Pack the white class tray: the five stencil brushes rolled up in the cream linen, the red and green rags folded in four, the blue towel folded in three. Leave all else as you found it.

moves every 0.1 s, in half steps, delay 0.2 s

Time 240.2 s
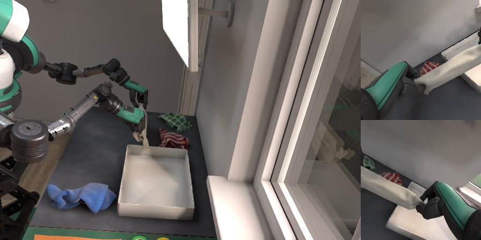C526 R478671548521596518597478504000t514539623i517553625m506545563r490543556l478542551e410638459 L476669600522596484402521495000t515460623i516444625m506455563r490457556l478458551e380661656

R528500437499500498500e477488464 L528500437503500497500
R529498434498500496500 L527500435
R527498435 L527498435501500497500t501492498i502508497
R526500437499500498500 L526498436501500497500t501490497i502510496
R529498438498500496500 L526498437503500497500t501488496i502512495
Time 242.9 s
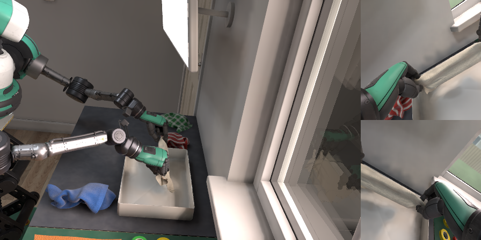C526 R503677494528595516595471505000t514539623i517553625m506545563r490543556l478542551e394636439 L501676545530595488405529495000t507455621i517445625m506455563r490457556l478458551e406660611

R500534500 L501534502
R500540500499500498500 L500538500
R500540500 L500540500499500498500
R500538500 L500538500
R500532500499500498500 L499534503e495508504
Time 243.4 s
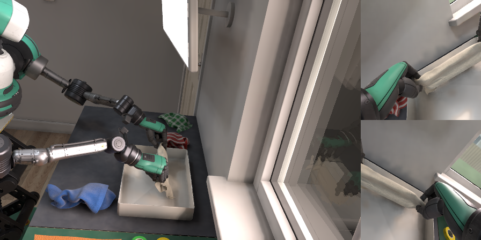C526 R503685494529595515595470505000t514539623i517553625m506545563r490543556l478542551e394639440 L502684545530595488405529495000t507455621i517445625m506455563r490457556l478458551e405663610

R500528500 L501528502501500497500
R503520501501500497500 L503520503
R507516501500500496500e504502505 L504516500500500496500
R511512499500500496500 L511512499499500494500
R515510500499500494500 L513510500499500494500
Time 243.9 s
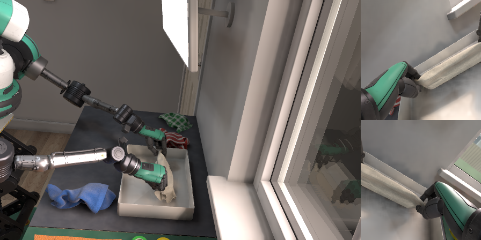C526 R504693494530594516595469504000t514539623i517553625m506545563r490543556l478542551e394643441 L502692545532594488405531495000t507455621i517445625m506455563r490457556l478458551e403665611

R518510501501500493500 L516508501499500494500
R520508500501500493500 L519508502501500493500
R518506501499500494500 L519508502501500493500
R515508500499500494500 L518506501499500494500
R515506500501500493500 L518506501499500494500
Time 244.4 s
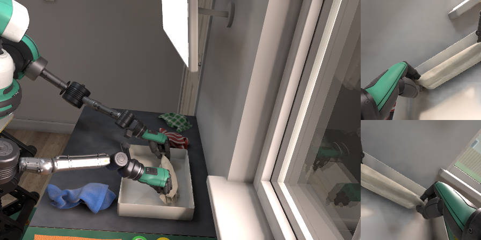C526 R509696494536592516593463505000t514539623i517553625m506545563r490543556l478542551e396645443 L507695545537592488407537496000t507455621i517445625m506455563r490457556l478458551e403666609

R517504499501500493500 L517504503501500493500
R518504501499500494500 L517504503501500493500
R518506501499500494500 L516504501499500494500
R518504501501500493500 L516504501499500494500
R515504500501502493500 L516504501501500493500
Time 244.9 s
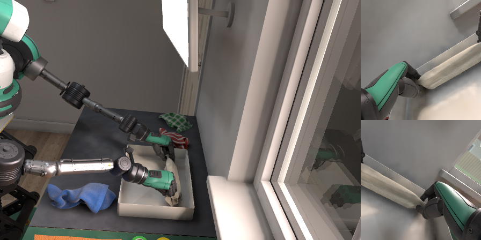C526 R514698495541590516591458505000t514539623i517553625m506545563r490543556l478542551e398648446 L512697546542590488409542496000t507455621i517445625m506455563r490457556l478458551e404665606

R513504499499502494500 L516504501501500493500
R511506499499500494500 L513504500500500496500
R511506499 L512504501500500496500
R511508499500500496500 L510506502500500496500
R509508500 L508508503500500496500
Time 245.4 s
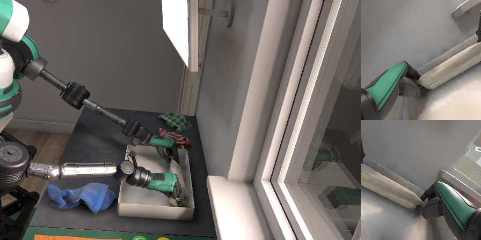C526 R518700495546587516588453504000t514539623i517553625m506545563r490543556l478542551e399651450 L517698546547588489412547496000t507455621i517445625m506455563r490457556l478458551e404664603

R506510499 L507508501t510487496i502516493
R506508499500500496500 L505508502499500498500t510489497i502514494
R506506499 L504506500498500496500t510491497i502512495
Lt510489496i502514494
Lt508495499i500508497
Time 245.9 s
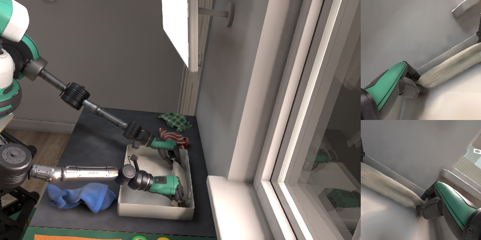C526 R521702495549586516587450504000t514539623i517553625m506545563r490543556l478542551e400654452 L519700546549586488413549496000t507455622i517445625m506455563r490457556l478458551e404664601

R500500500 Lt508496500i500507498
hold
hold
L500500500t508493498i501508497
hold
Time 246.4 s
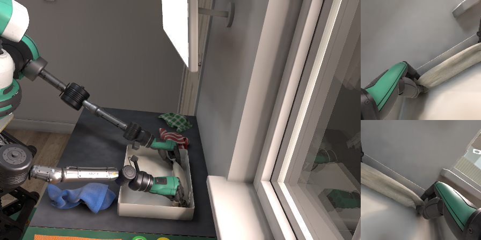C526 R521702495549586516586450504000t514539623i517553625m506545563r490543556l478542551e400655453 L519701546550586488414550496000t508458623i517445625m506455563r490457556l478458551e404664601

hold
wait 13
Rt503518493i503483492m500500501r500500501l500500501 Lm500500501
R500498500t502510497i501492497m500499504r500498503 L500498500501500502500t507498500i500503499m500499503r500500503l501501502
R500498500499500503500t501500500i499502500m500499509r500499505l501499504 Lt507505501i500498500m500503506r500502508l501502506
Rt501496501i499506501m500499506r500499505l501498505 Lt506506501i499497500m500501509r500502506l501502507
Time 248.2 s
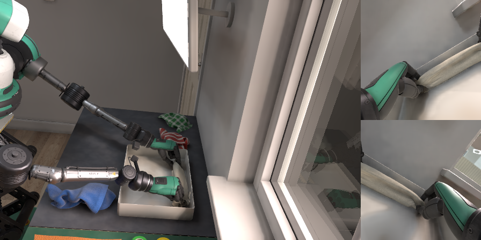C526 R521702495549586516586450504000t514539623i517553625m506545563r490543556l478542551e400655453 L519701546550586488414550496000t508458623i517445625m506455563r490457556l478458551e404664600

Rt501492501i499509501r500499504l501498506 Lt504509501i499493500l500501505
R498498501501500502500t500494501i499506501m500500502r500500502 L500498500501500502500t501506501i499496501m500499504r500500502
Rt500494500i499506500r500500502l500499503 Lt500507500i499494500m500500502r500500502l500500502
R500496500499500503500t500498500i500502500m500500502r500500502 L498498501499500503500i500497500r500500502
Rt500495500i500505500m500500502r500500502 Lt500509500i500495500r500500502
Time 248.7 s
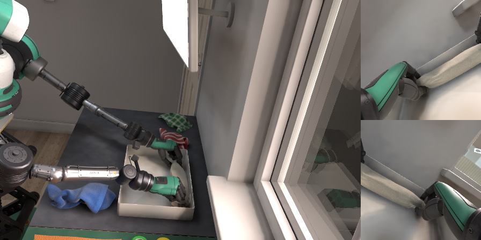C526 R521702495548586516587451504005t515533624i516561626m507544571r490541563l479540558e401653453 L519700546549586488413549496003t515466624i516439625m506456573r490459563l479461559e405663600

R500496500501500502500t500497500i500502500r500500502 L501498502499500503500i500497500r500501501
R497498499501500502500t500494500i499506500m500500501r500499501 Lt500511501i500494500
R500496500499500503500t500498500i499502500r500499501 L500498500501500502500i500497500
Rt501494500i500506500 L498498501502500504500t499513501i499494500
R500496500501500502500t500498500i500502500 L498498501i499497500
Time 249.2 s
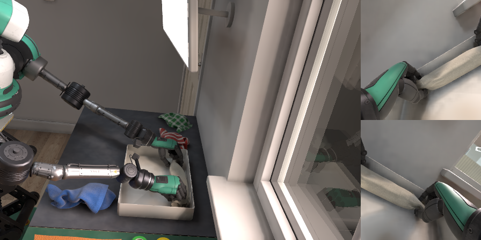C526 R521701495546587516588453504013t515527624i515566626m507544574r490541566l479539559e401652453 L519700546547587488412547496013t516473624i516433625m507456574r490460566l479461560e405663600

R499492498500500504500t500496500i500504500 L501496502500500504500t499512500i499497500
R499488498501500506500t500498500i500502500 L499492503500500504500t499510500i500498500
R499480498501500506500t500497500i500503500 L499484503500500504500i500498500
R499476498499500507500 L499476503501500506500t500504500i500498500
R498468496t500498500i500502500 L499468503499500507500t500496500
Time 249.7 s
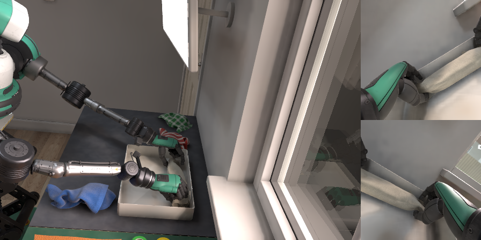C526 R521700494543589516590456504021t515522624i515572626m507544574r490540566l479539559e402649452 L519698546544589488410544496028t515485624i515428625m507456574r490460566l479461560e406662601

R496466495500500504500t500498500i500502500 L497466503499500507500t500494500i500498500
R496466495499500507500t500498500e505466491 L495464504500500504500i500499500e508484514
R495464498501500506500 L494464505500500504500e507486516
R486460498500500504500 L488462512500500504500
R474458496500500504500 L479458516500500504500
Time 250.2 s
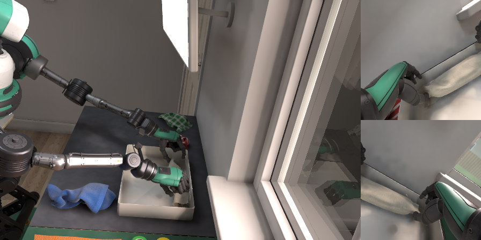C526 R520692493538591515592461504025t515519624i515575626m507544574r490540566l479539559e403642450 L518691547539591488408539496027t515483624i515425625m507456574r490460566l479461560e407659603

R464450494500500504500 L467452524500500504500
R456450496 L460452527500500504500
R457454498499498503500 L462456528500500504500
R462464498 L469464523
R478478499501500502500 L482480513
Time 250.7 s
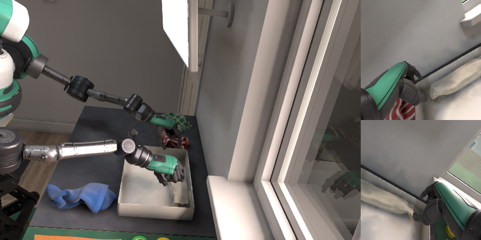C526 R512680492535593515593464504026t515518624i515575626m507544574r490540566l479539559e398636443 L511679553536593488407536495027t515482624i515425625m507456574r490460566l479461560e407659613

hold
R500500500 L501500502
hold
hold
hold
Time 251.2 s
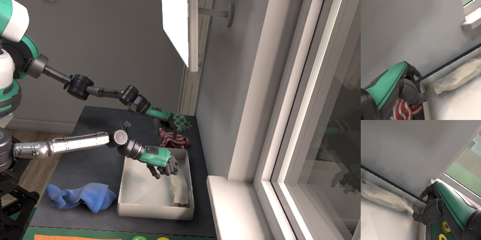C526 R507676492533593515594466504026t515518624i515575626m507544574r490540566l479539559e395634439 L507674556535593488406534495027t515482624i515425625m507456574r490460566l479461560e406660617

R489498520499500503500 L490500518501500502500
R481498544 L483500534502500504500i500499500
R473496561497500503500e510496508 L476498548502500505500
R467494568496502506500t500499500i500501500e515494513 L474498554502498505500e485502549
R465494573496502506500e519496518 L471500557502498505500
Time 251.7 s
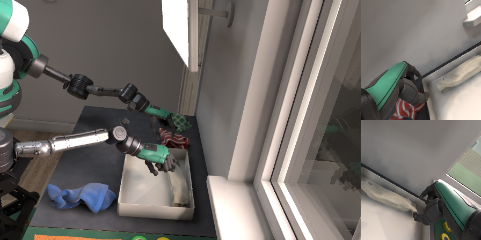C526 R504676498532594515594467505026t515518624i515575626m507544574r490540566l479539559e396634440 L504674561533594489406533496027t515482624i515424625m507456574r490460566l479461560e405660620

R465496573496500506500 L471500557503500507500t500501500
R466496570498500505500 L471500557503500507500
R467496568498502505500t500499500 L474500554502500505500i500499500
R470498560 L477500546502498505500
R478498548497500503500 L482498537
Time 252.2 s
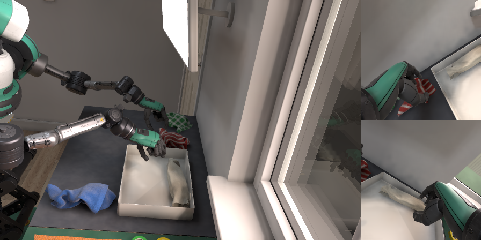C526 R495674517527595512596472504027t515518624i515576626m507544574r490540566l479539559e400634445 L496674576529595491404528495028t515483624i515424625m507456574r490460566l479461560e399661633

R487500526 L488498521502500504500
hold
hold
hold
hold
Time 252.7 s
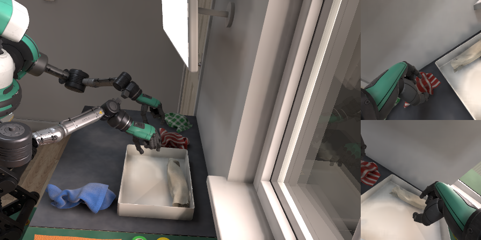C526 R491674525525596510596474504028t515517624i515576626m507544574r490540566l479539559e404634449 L493674583526596493403526495028t515483624i515423625m507456574r490460566l479461560e396661639

hold
R499500503
hold
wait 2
R500498500 B500503500
B500513500
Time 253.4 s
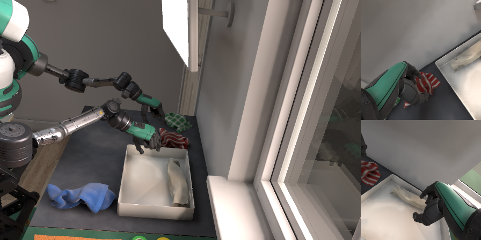C526 R491675525525596510596474505028t515517624i515576626m507544574r490540566l479539559e404634449 L493674583526596493403525495028t515483624i515423625m507456574r490460566l479461560e396661639

B501527500
B502540499
B502549499
B501555500
B501557500
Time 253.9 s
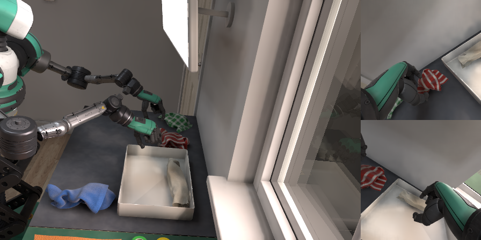C526 R491674538525596510596474504028t515517624i515576626m507544574r490540566l479539559e404634460 L493674595526596493403526496028t515483624i515423625m507456574r490460566l479461560e396661650

B502555499
B502550499
B501541500
B501529500
B501514500
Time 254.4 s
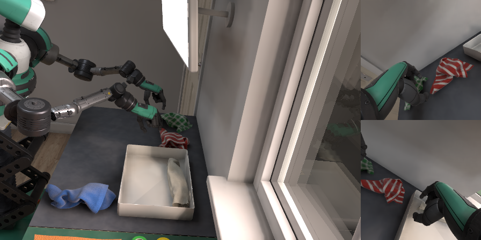C526 R490674567525596510596474504028t515517624i515576626m507544574r490540566l479539559e403634489 L492674625526596492403525496028t515483624i515423625m507456574r490460566l479461560e396661679

hold
hold
hold
hold
hold
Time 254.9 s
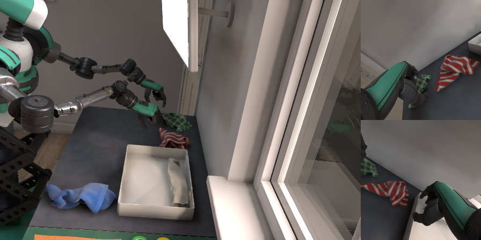C526 R490674571525596510596474504028t515517624i515576626m507544574r490540566l479539559e403634496 L492674629526596493403525496028t515483624i515423625m507456574r490460566l479461560e395661687

hold
hold
hold
hold
L507510497500494504500t500499500i500501500
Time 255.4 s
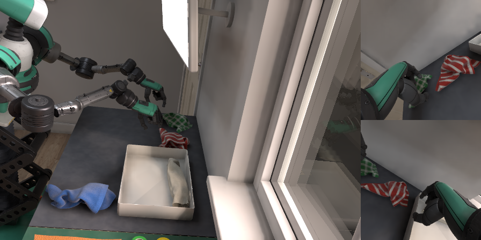C526 R490674572525596510596474504028t515517624i515576626m507544574r490540566l479539559e403634496 L492674629526596493403526496028t515483624i515423625m507456574r490460566l479461560e395661687

L516520491499486512500t501500500
L521528484499482516500t501495500i501505499l500500499
L523532483499480516500t500498500i500502500
L520532486498480514500t500495500i500505500
L517530488498480514500t500500501i500499500
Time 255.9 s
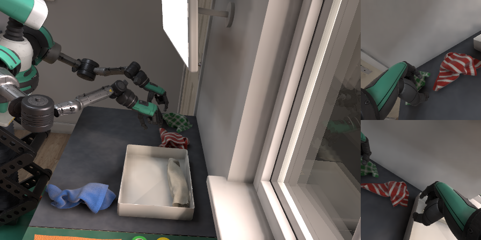C526 R490674572525596510596474504028t515517624i515576626m507544574r490540566l479539559e403634496 L496679627518598494402516485024t515481624i515426625m507456574r490460566l479461560e399661681

L515530489497482512500t500501500i500499500
L513532490498484510500
L510534493498486510500
L508532494497488508500t500499500
L508526494496488506500t500495499i500505499m500500499
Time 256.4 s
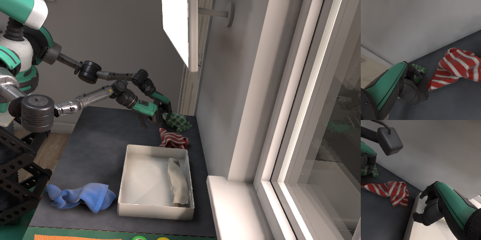C526 R490674572525596510596474504028t515517624i515576626m507544574r490540566l479539559e403634496 L500688624506600493405504469024t515480624i515426625m507456574r490460566l479461559e404660669

L506522495498490505500t500500501i499500500m500500501
L503512497t500501500i500499500m500500501
hold
L499500498500500500500
hold
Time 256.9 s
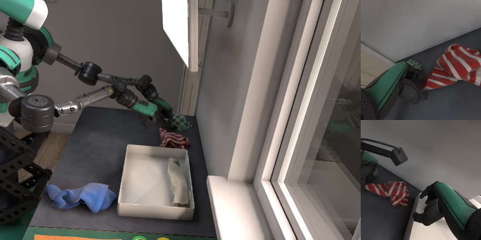C526 R490674572525596510596474504028t515517624i515576626m507544574r490540566l479539559e403634496 L501694623502600491408498462023t515479624i515426625m507457574r490460566l479461559e406659663

L500498500
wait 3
L501498502
hold
L500498500
hold
hold
L498512496500498500500
L498526495500496500500
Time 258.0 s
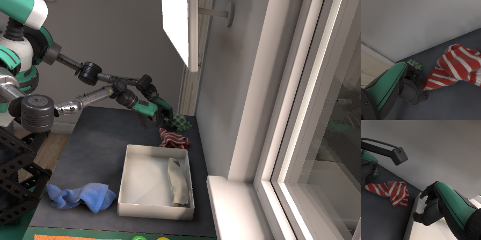C526 R490674572525596510596474504028t515517624i515576626m507544574r490540566l479539559e403634496 L501694623502600491408498462023t515480624i515426625m507456575r490460566l479461559e406659663

L497532493500494500500
L498528495
L497520497500498500500
L498514501
L500510500
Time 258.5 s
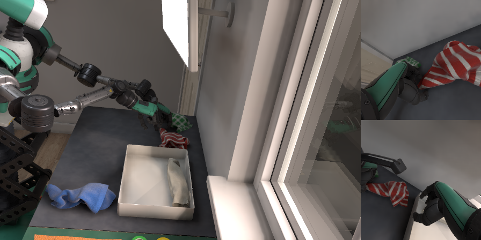C526 R490674572525596510596474504028t515517624i515576626m507544574r490540566l479539559e403634496 L501700622502600491409498459023t515480624i515426625m507456575r490460566l479461559e405661661

L500506500
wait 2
Li500501500
L500502500
L499502498
L497502499i500501501
hold
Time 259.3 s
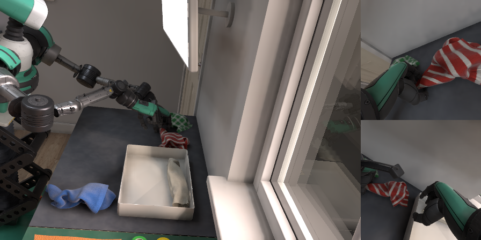C526 R490674572525596510596474504028t515517624i515576626m507544574r490540566l479539559e403634496 L501703622502600491409498458023t515480624i515427625m507456575r490460566l479461559e404662661

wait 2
Lt500498501i500502500
Lt500497500i500506499m500500499
L500504500t500499500i500504499m499500500
L501504502t500497499i500505499
Lt501492499i501508499m500500498r500499499l500500499
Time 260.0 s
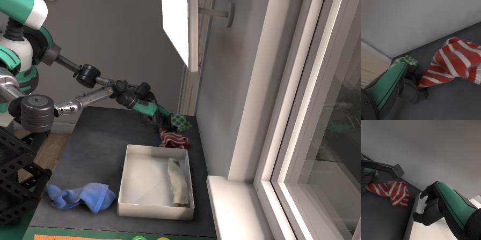C526 R490674572525596510596474504028t515517624i515576626m507544574r490540566l479539559e403634496 L501703622503600491409499458021t515478624i515428626m507457574r490460566l479461559e404662661

L501502502t500497500i500502500m501500500r500500501l500500501
L503502501t500496499i500504499m500500499r500499500l501500500
Lt500489497i501511497m500500498r500500498l501500498
Lt501482495i502518495m500500497r500500497
L503500501t501484495i502515495m500500497r500500497l501500497
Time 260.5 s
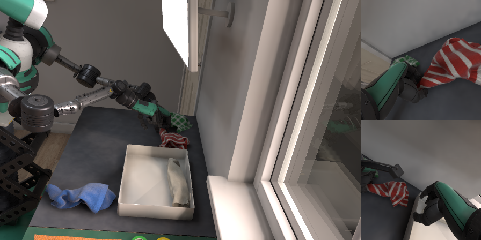C526 R490674572525596510596474504028t515517624i515576626m507544574r490540566l479539559e403634496 L501703622502600491409498458011t515473624i516435624m507457573r490460566l479461559e405662661

Lt501489497i502510497m500500497r500500497
L503498501t501489497i502510497m500500497r500500497l500500498
Lm500500497r500500497l500500498
L503500501t501487496i502512495m500500497r500500497l500500498
Lt501486495i502513494m500500497l500499498
